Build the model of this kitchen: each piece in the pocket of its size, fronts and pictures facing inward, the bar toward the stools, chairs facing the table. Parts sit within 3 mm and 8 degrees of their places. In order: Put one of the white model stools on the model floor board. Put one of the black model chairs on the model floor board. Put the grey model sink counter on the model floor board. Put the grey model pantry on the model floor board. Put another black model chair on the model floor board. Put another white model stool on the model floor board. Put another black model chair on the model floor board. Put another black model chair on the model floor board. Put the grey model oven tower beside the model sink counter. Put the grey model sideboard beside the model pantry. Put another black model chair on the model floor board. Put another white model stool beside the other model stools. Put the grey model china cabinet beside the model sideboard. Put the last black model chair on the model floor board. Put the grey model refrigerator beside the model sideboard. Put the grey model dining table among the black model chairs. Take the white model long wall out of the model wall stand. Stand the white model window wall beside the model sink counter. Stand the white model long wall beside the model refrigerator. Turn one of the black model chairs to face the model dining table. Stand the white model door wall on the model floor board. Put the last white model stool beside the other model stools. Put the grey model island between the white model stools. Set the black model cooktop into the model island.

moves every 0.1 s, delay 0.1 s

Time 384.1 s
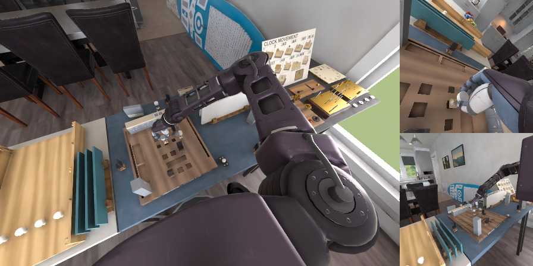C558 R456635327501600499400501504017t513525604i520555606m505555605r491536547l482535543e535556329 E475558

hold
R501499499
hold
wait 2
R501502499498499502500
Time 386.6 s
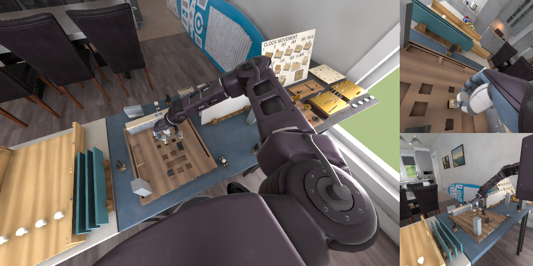C558 R456636327497600496400497504017t512524604i520554605m505554605r491536547l482535543e537558329 E475558

R500505499
R499504499500501500500
R499504499
R499503499
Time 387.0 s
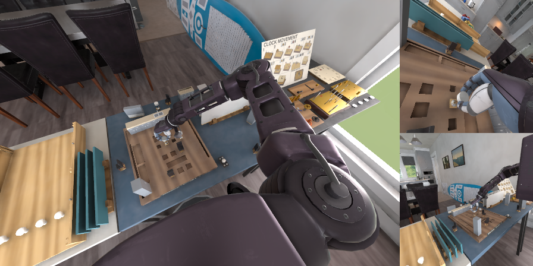C558 R456639327497600495400497506017t512524604i520554605m505554605r491536547l482535543e538560328 E475558

hold
hold
hold
R499502499t501507498i500496499m500497499
R499503499t501500500i500499500m500499500
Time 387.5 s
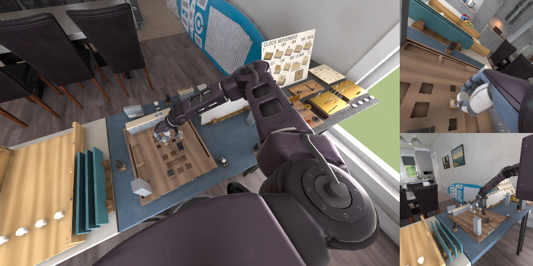C558 R456639327497600495400497507017t512524604i520554605m505554605r491536547l482535543e537561328 E475558

R500502499t500498500i500502500m500502500
Rt500496500i499505500m500505500
R500500499t500495500i500507500m500507500r500500501l500500501
Rm500505500r501497503l501498502
